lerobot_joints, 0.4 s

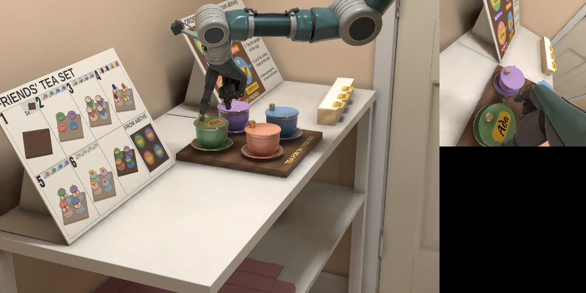R joints 31 6 -30 69 -4 -107 132, 557 -141 901, 17 13 -98, -32 -93 -18, 65, tips 15 -8 124, 15 100 125, 6 44 74, -9 40 66, -22 39 59. Torso joints 893. Base. Camera 141 1422 1433, 24 -90 -36, -97 -25 -2
{"j1.pos": 30.6, "j2.pos": 6.2, "j3.pos": -29.9, "j4.pos": 68.7, "j5.pos": -4.4, "j6.pos": -107.2, "j7.pos": 132.4, "grip.pos": 67, "thumb_x.pos": 14.7, "thumb_y.pos": -7.7, "thumb_z.pos": 124.4, "index_x.pos": 14.8, "index_y.pos": 100.3, "index_z.pos": 125.4, "middle_x.pos": 6.2, "middle_y.pos": 43.5, "middle_z.pos": 74.5, "ring_x.pos": -9.5, "ring_y.pos": 39.9, "ring_z.pos": 66.1, "little_x.pos": -21.5, "little_y.pos": 39.3, "little_z.pos": 59.4, "t1.pos": 893.4, "forward.pos": 0.0, "left.pos": 0.0, "turn_left.pos": 0.0}

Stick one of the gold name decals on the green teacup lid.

{"j1.pos": 37.3, "j2.pos": 1.9, "j3.pos": -32.4, "j4.pos": 53.5, "j5.pos": -5.9, "j6.pos": -107.2, "j7.pos": 130.5, "grip.pos": 67, "thumb_x.pos": 14.8, "thumb_y.pos": -7.7, "thumb_z.pos": 124.6, "index_x.pos": 14.8, "index_y.pos": 100.9, "index_z.pos": 125.5, "middle_x.pos": 6.5, "middle_y.pos": 43.4, "middle_z.pos": 73.9, "ring_x.pos": -9.5, "ring_y.pos": 39.9, "ring_z.pos": 66.2, "little_x.pos": -21.4, "little_y.pos": 39.3, "little_z.pos": 59.4, "t1.pos": 893.4, "forward.pos": 0.0, "left.pos": 0.0, "turn_left.pos": 0.0}
